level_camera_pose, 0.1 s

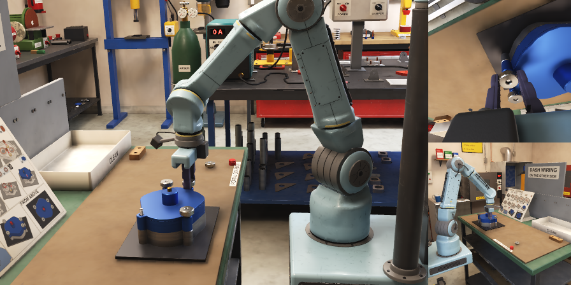R -71 460 1184, -1 100 0, -24 0 -97, 27. Base. Camera 563, -1 30 95, 100 3 0
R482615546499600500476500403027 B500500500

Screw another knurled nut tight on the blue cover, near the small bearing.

R482615546499600499473499404000
